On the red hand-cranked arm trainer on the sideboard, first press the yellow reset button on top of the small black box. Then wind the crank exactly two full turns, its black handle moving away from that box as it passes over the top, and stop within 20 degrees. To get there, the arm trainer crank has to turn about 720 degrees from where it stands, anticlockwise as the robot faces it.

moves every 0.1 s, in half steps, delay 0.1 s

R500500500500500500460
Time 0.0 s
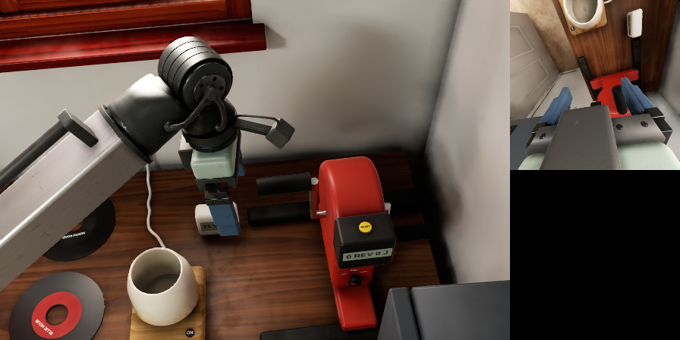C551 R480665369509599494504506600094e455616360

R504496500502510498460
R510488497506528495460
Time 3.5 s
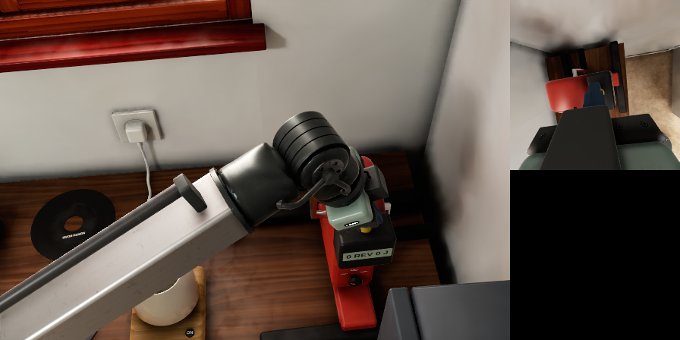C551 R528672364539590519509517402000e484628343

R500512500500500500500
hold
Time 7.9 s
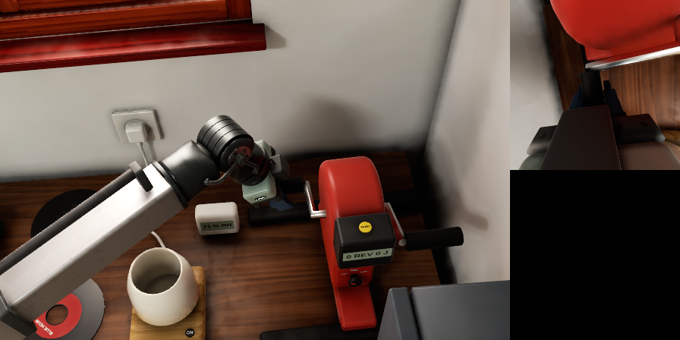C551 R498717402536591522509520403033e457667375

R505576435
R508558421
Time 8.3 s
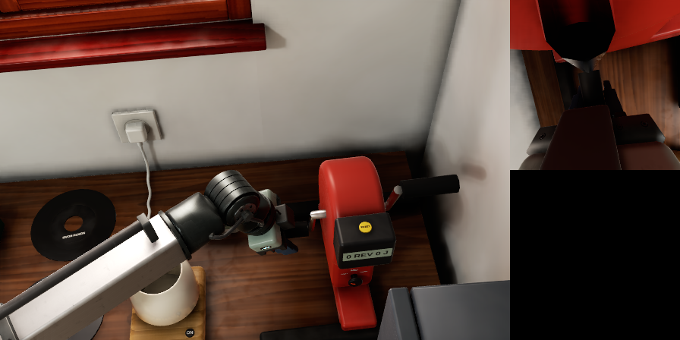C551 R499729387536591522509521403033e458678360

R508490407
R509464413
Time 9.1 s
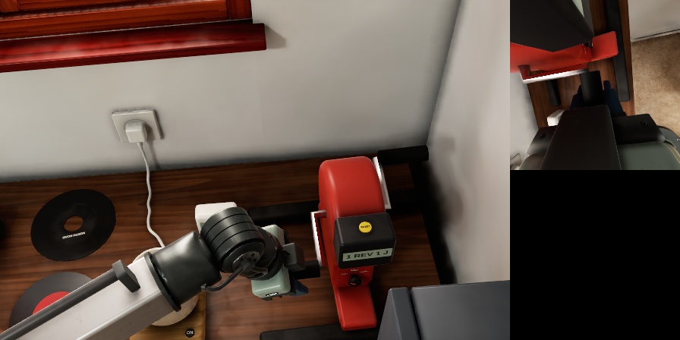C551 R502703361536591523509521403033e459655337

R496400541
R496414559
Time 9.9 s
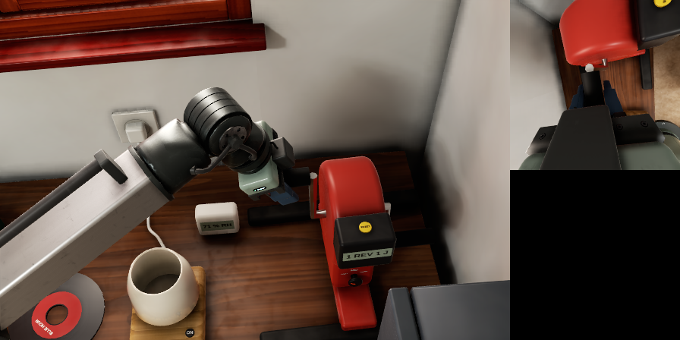C551 R499681391536591522509520402033e458636364

R494556577
R495576565
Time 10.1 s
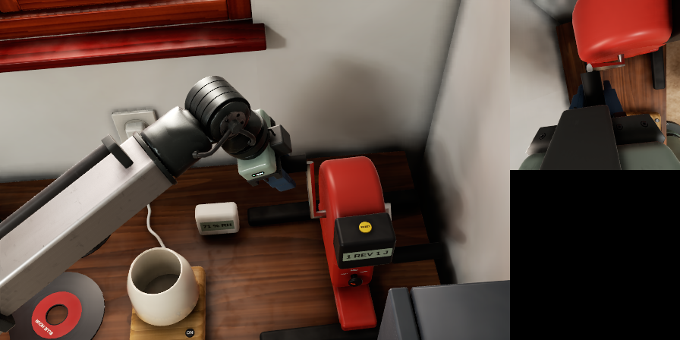C551 R498687399536591522509521403033e458641372

R495590547
R496602524
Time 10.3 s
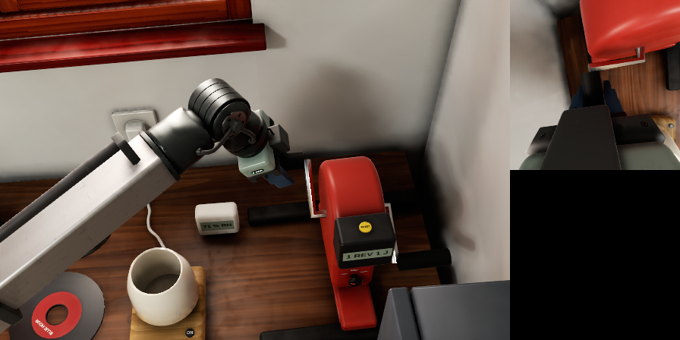C551 R498696404536590522509521403033e458649377

R498606504
R502604480
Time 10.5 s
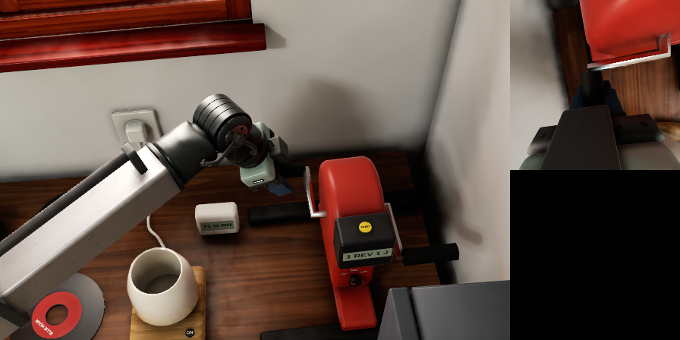C551 R498707406536591522509520402033e457659378

R502596462
R504586443
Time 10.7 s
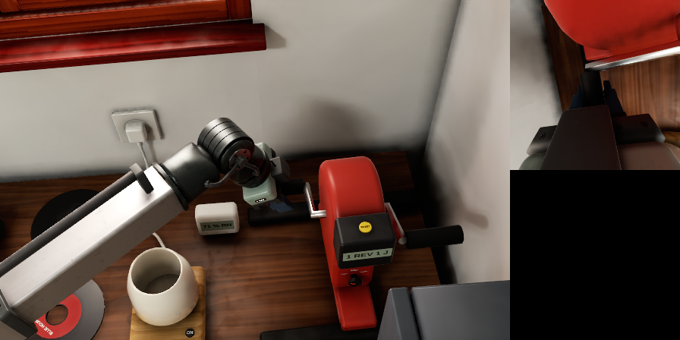C551 R498718402536590522509520403033e457668374

R505572429
R508552419
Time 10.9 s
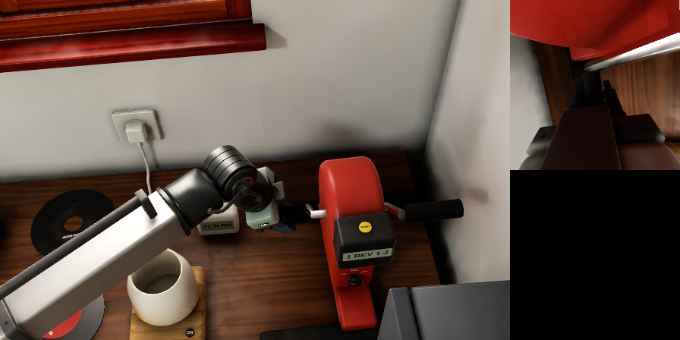C551 R499725395536590522509520403033e457675368

R509534411
R509508409
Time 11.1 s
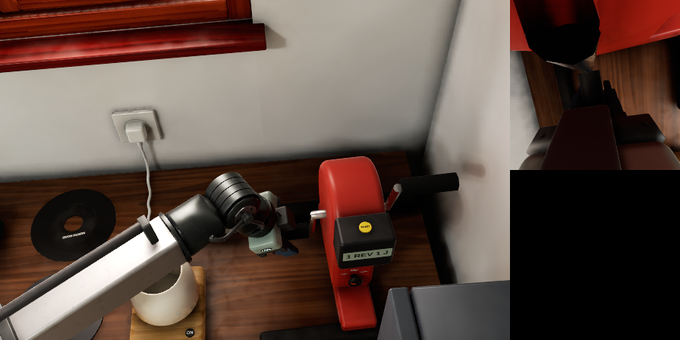C551 R499729386536591522509521403033e458679360

R508484403
R507458415
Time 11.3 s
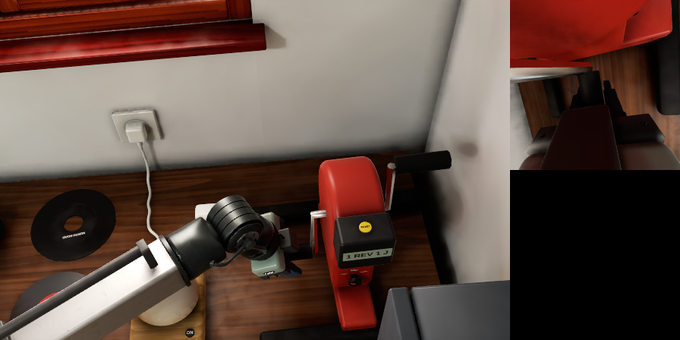C551 R500728376536591522509521403033e458678351

R508438423
R506420441
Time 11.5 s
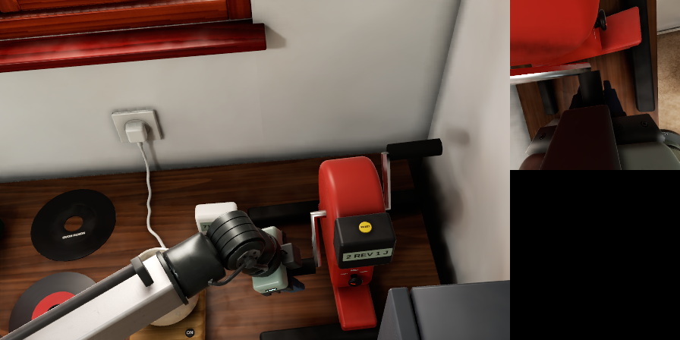C551 R501722368536591522509521403033e459672343

R504406457
R502396480
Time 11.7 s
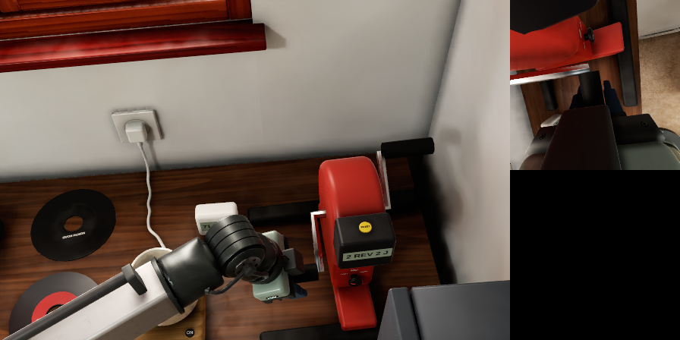C551 R502713363536590523509521403033e459664338

R500390500
R498396524
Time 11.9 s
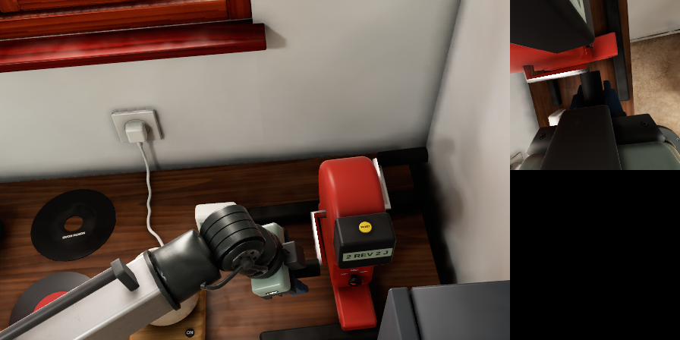C551 R502701361536591523509521403033e459654337

R497402545
R494414563
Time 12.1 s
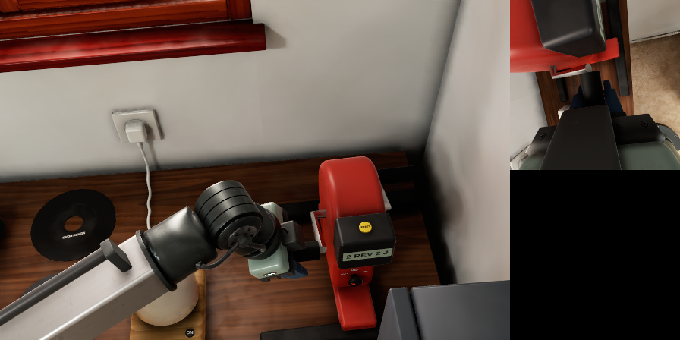C551 R501691365536591522509520403033e459645341

R493430571
R493450573
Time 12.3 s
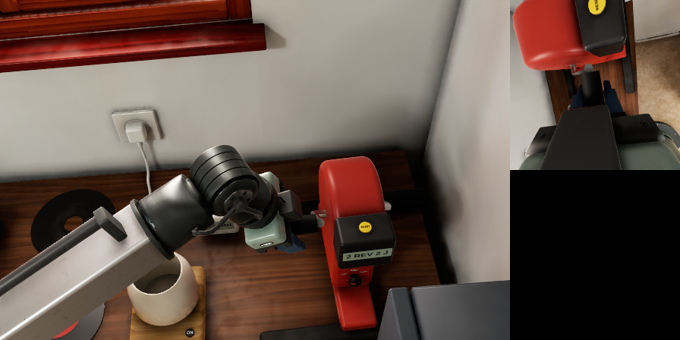C551 R501683373536591522509520402033e459638348

R495470565
R495482551
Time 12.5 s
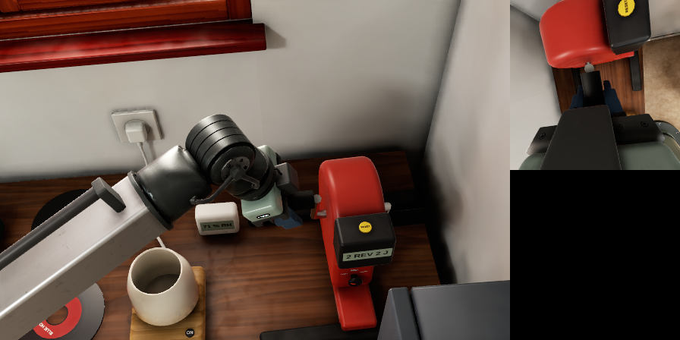C551 R500680379536591522509520402033e459635354

R497490532
R498494516
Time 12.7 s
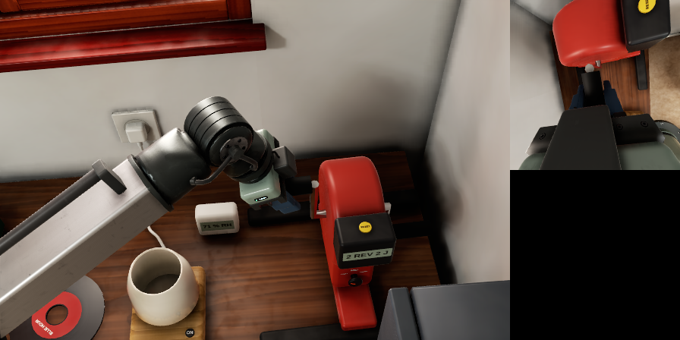C551 R500680383536591522509520403033e459634357

hold
hold
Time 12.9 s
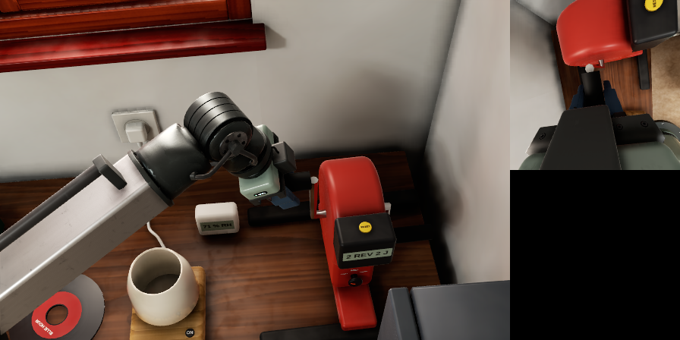C551 R500679384536591523509521403033e459634358

R498496502500500500540
R498496500500500500540
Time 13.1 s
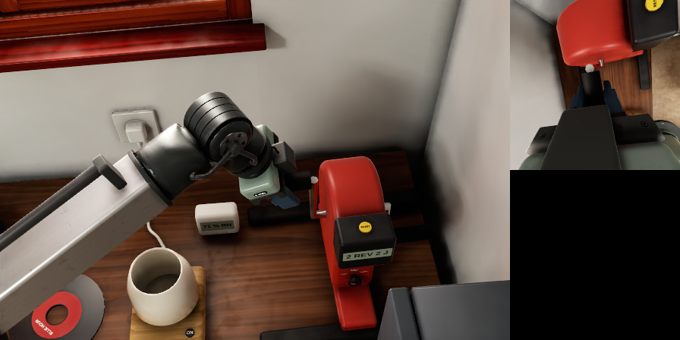C551 R500679384536591522509521403033e459634358

R498494500502500500540
R496490498502500500540
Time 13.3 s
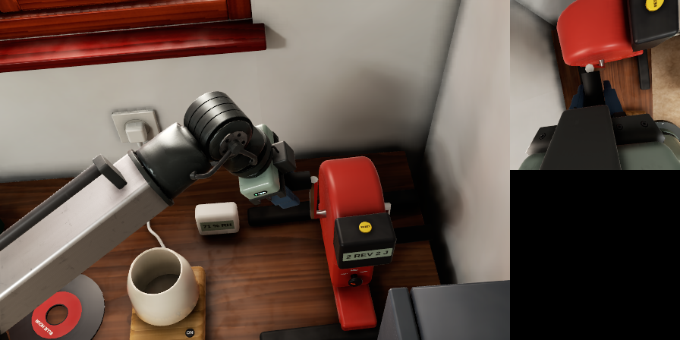C551 R500679384536590523509521403033e459634358

R491476495500500500540
R485466489500500500540
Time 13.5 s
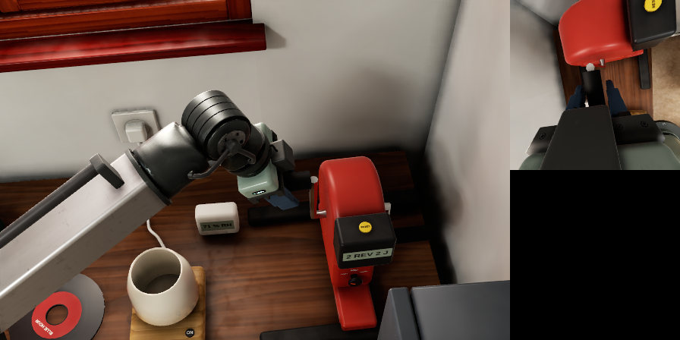C551 R499677383536590523509521403050e458632357

R476448484500500500540
R468436479500500500535
